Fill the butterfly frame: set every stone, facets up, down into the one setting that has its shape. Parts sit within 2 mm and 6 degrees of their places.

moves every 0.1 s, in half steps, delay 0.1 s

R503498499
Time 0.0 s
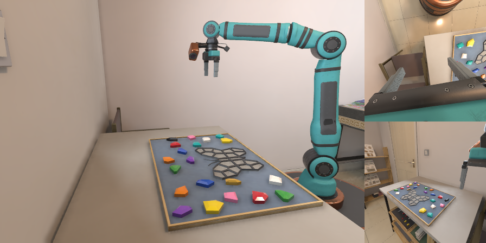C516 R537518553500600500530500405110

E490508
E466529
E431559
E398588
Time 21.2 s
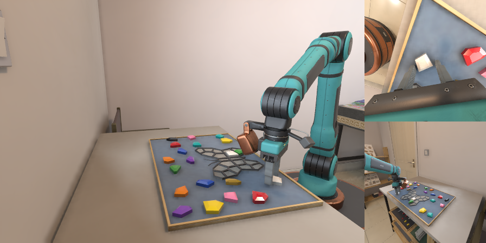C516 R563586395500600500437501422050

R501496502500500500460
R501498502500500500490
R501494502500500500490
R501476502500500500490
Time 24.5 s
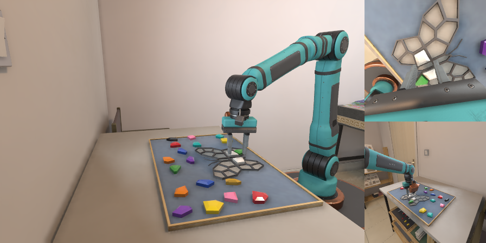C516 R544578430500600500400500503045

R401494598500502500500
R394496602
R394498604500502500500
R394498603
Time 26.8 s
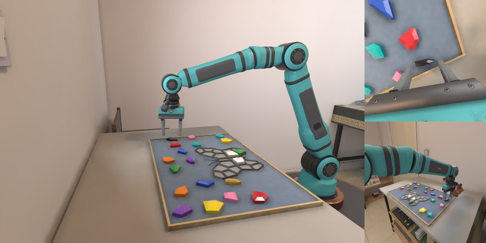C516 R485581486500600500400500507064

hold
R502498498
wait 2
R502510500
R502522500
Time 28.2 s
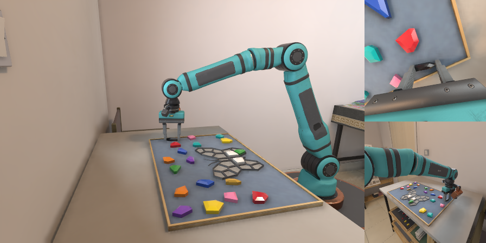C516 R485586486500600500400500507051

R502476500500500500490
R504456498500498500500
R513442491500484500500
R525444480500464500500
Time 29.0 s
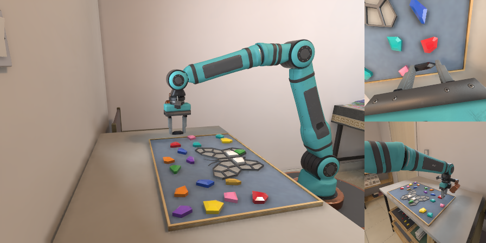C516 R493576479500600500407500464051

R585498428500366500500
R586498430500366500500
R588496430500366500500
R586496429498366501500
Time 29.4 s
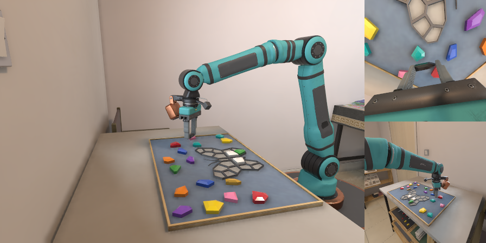C516 R507576467500600501458501409051

R586496430497366499500
R585498430498366498500
R586498431500368498500
R585498429500368500500
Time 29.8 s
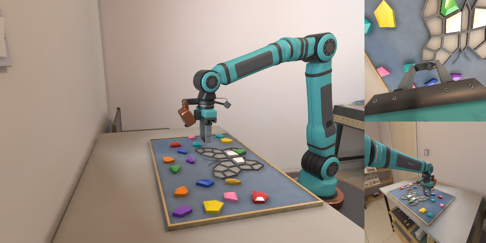C516 R521576455500600500535500406051

R585496430498368499500
R584498430498366499500
R586496431499366499500
R582500434499370498500
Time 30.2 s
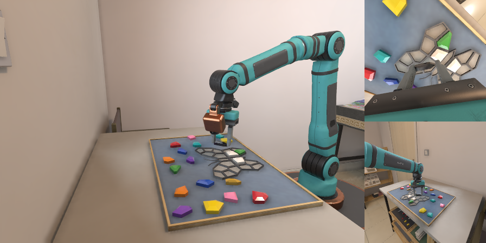C516 R535576443500600500590500457051

R567504444499394498500
R549514460500422498500
R528520478498456500500
R513522491
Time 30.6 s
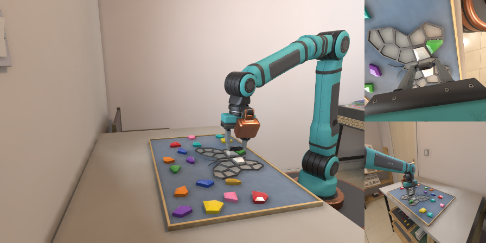C516 R546577434500600501599500515051

R506516499
hold
R500500500500500500500
R502498502
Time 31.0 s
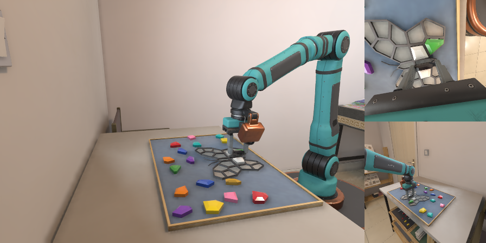C516 R547580434500600500598500520051

hold
R502498502
hold
hold
R500498502
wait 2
R502510502
R501520504
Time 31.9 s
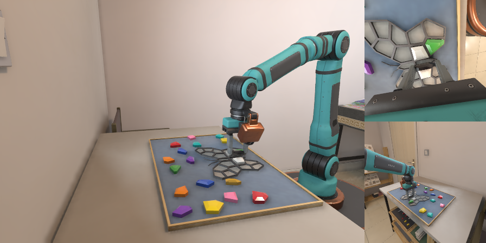C516 R547580434500600500598500520051

R501526504
R502520502
R502512500
R502504500500498500510
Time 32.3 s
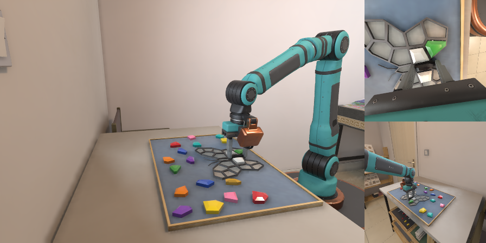C516 R547584434500600500598500520051

R500502502500498500505
hold
hold
R502494500
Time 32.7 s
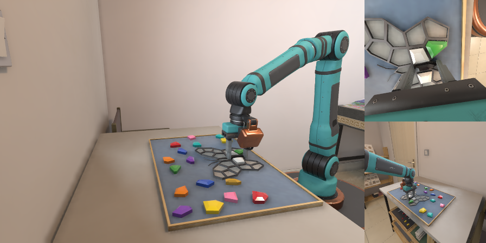C516 R547585434500600500598500521056

R502476500
R500458498500498500500
R497450485500486500500
R491458465500470500471
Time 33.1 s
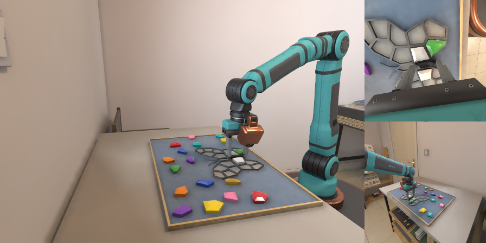C516 R547581434500600500598500522056

R480474427500440500500
R472488396500414500500
R465496373500396500500
R463498368500390500500
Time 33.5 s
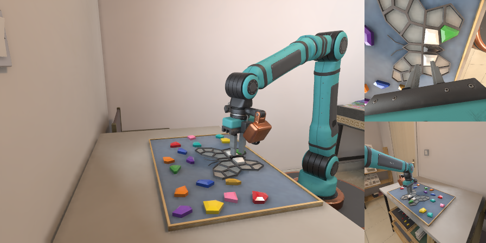C516 R543577421500600500584500555027

R463496368500388500500
R465498371500390500500
R471504395498410501500
R478510422498434501500
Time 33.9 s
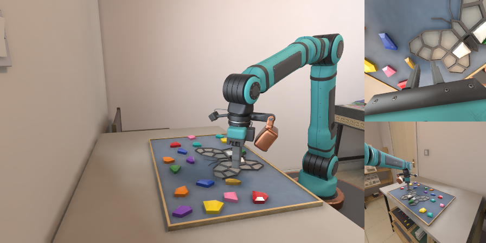C516 R537577399500600501534499594027

R490516459498464501500
R496518482
R500514498
hold
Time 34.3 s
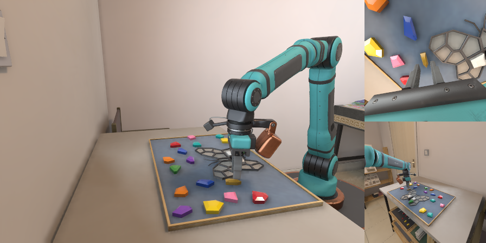C516 R535580391500600500512500599027

R500500504500500500500
hold
R500496502
hold
R502504502
R502518502
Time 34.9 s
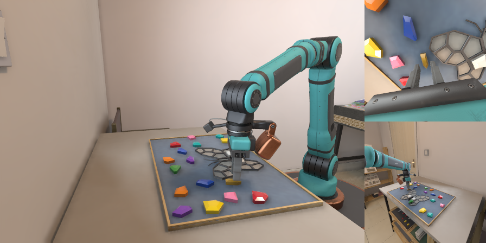C516 R535581391500600500512500599027

R502526502500498500500
R500524502
R500516502
hold
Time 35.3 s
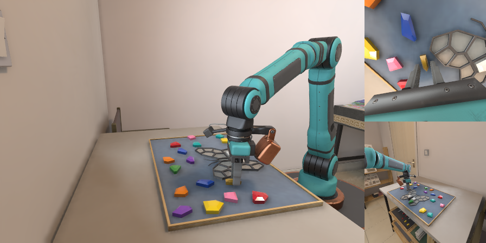C516 R535585391500600501511500599027

R500500502498500500473
hold
hold
hold
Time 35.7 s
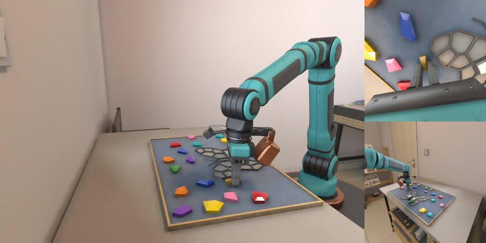C516 R535586391500600500511500599014

R502484502
R502464504
R503448508500508500500
R502442514500524500500
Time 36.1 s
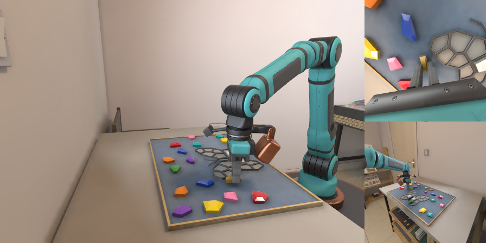C516 R535583391500600500511500599014

R499452526500552500500
R496468541500582500500
R496486554500606500500
R497496561500618500500
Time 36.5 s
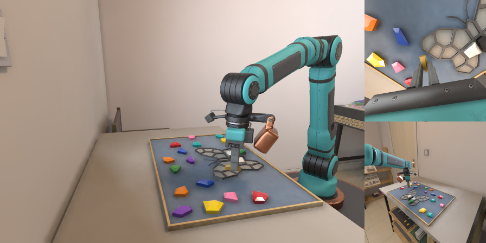C516 R534576396500600500542500591014

R498498561500622500500
R497496562500624500500
R497496563500624500500
R497498563500624500500
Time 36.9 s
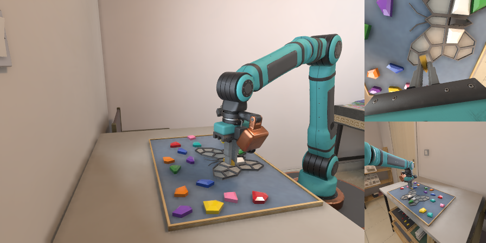C516 R534576406500600500591500541014

R498498563500624500500
R497496562500624502500
R498496562500624502500
R497498562500624500500
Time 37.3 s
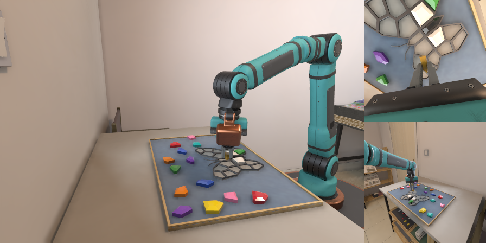C516 R533576416500600500595500470014

R497496562500624500500
R497496562500624500500
R497502555501612501500
R498508543502588501500
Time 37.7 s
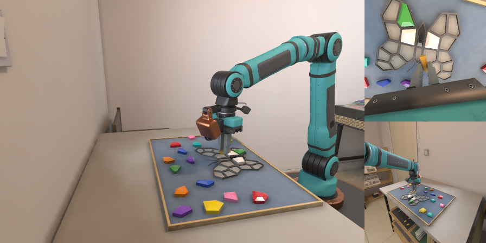C516 R532576426500600499552499414014

R499516529502556501500
R501522515500528500500
R502520507
R502512502
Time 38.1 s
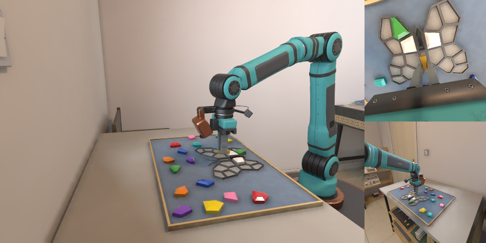C516 R532579431500600500521500402014

hold
R502498500500500500500
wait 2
R502510502
R502522502
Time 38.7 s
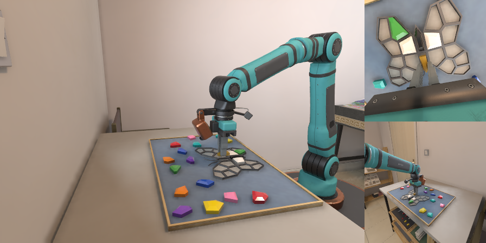C516 R532580431500600500521500402014

R502528502
R502522500
R502512500
R502504500500500500510
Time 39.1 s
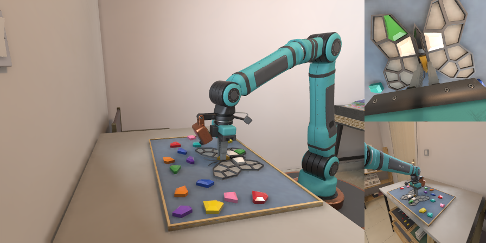C516 R532584431500600500521500402014

R502500502500500500505
R500496502
R500478502
R498458500
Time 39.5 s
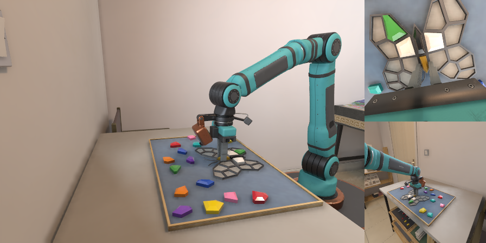C516 R532585431500600500521500402019

R485450495500490500500
R464456486500474500527
R428474474500450500500
R397488460500428500500
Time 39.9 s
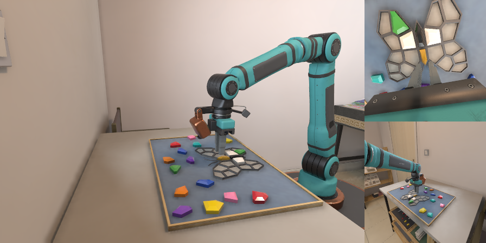C516 R529578429500600500529500404028

R375496452500414500500
R368498448500408500500
R366498449500408500500
R372498450499410502500
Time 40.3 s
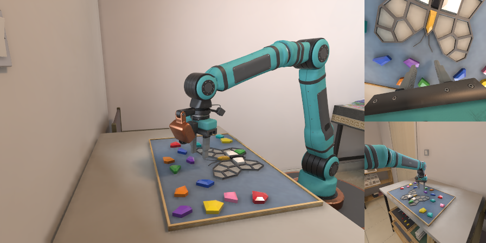C516 R508577421500600500570500429046

R395504460499426501500
R423510472498446501500
R459516485500470500500
R482518494
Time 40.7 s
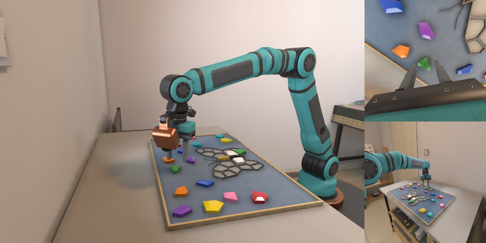C516 R491578415500600500593500463046

R496514500
hold
hold
hold
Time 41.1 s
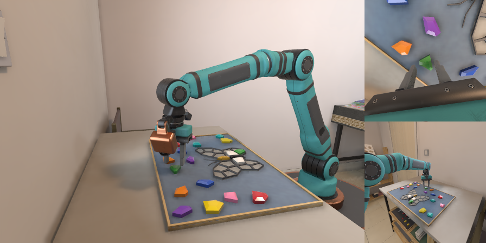C516 R489581414500600500594500466046

R501510502
R501522502500498500500
R501528502
R503522501
hold
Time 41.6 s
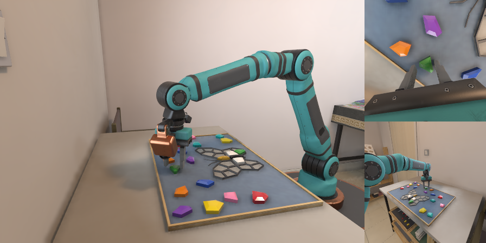C516 R489584414500600500594500467046

R503500501498500501460
R501496502498500501460
R501496502500500500460
hold
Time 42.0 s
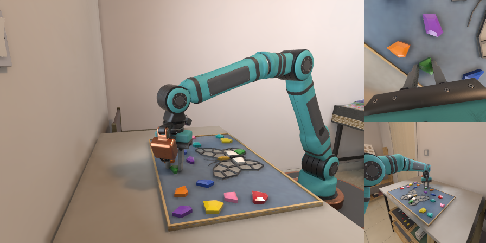C516 R489585414500600500594500467033

R501494502
R501476502
R505456502498498501500
R523442505498486501500
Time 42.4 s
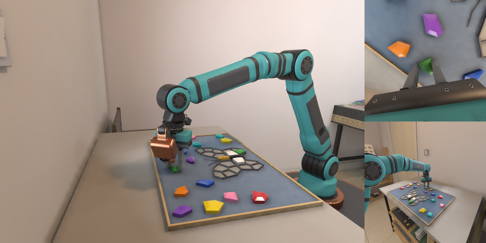C516 R489585414500600500594500467033

R548444509498468501500
R592460516500440500500
R631478522500414500500
R659490526500396500500
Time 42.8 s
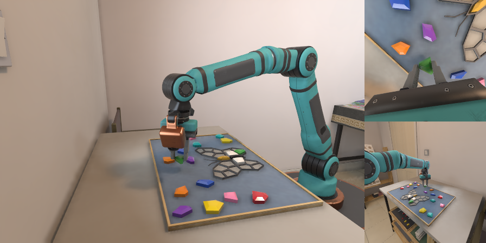C516 R496577415500600500598500482033

R667496526500388500500
R668498529500386498500
R667500527501386498500
R668498529501386498500
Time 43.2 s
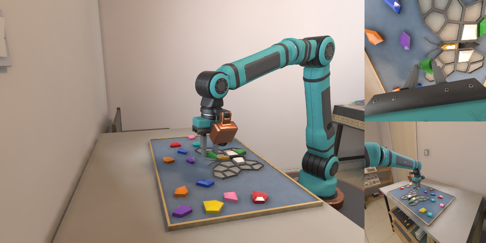C516 R522576419499600500590501543033

R664498527501390498500
R635504523501410499500
R599514517499434498500
R555522509499462498500
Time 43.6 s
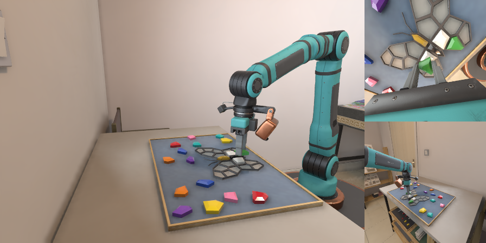C516 R549576424499600500547500588033

R526524504
R509516501
hold
hold
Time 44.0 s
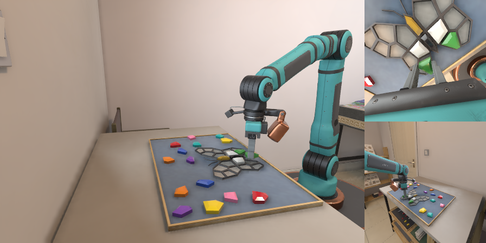C516 R556580425500600500532500595033

R501498502
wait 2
R501510502
R501520502
R501526502
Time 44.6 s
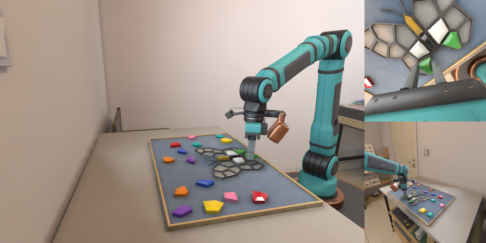C516 R556581425500600500532500595033

R501520502
R503512501
R503504501500500500510
R500502500500500500505
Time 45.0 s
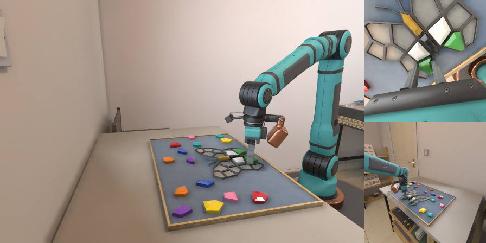C516 R556584425500600500532500595033

R501500502
hold
R503494501
R503476501
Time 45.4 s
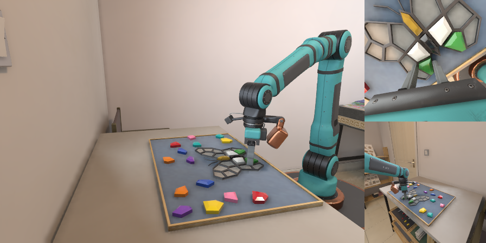C516 R556585424500600500532500595038

R499456498
R491450486500502500500
R476458466500504500525
R453476431500510500500
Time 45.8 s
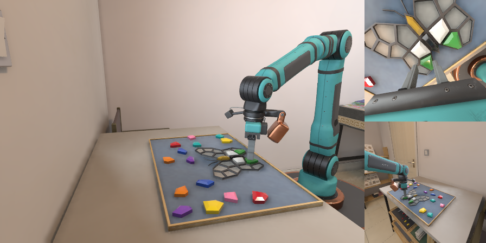C516 R555579423500600500532500595038

R434488402500514500500
R421494382500516500500
R417498374500516500500
R416498372500518500500
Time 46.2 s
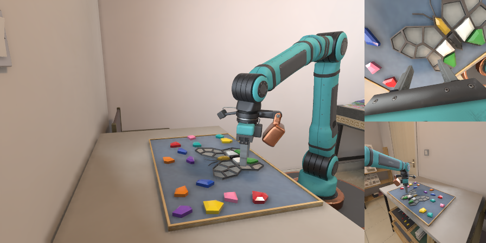C516 R544577407500600500539499592063

R416498375498518501500
R416498374498518501500
R416496375498518501500
R416498375498518501500
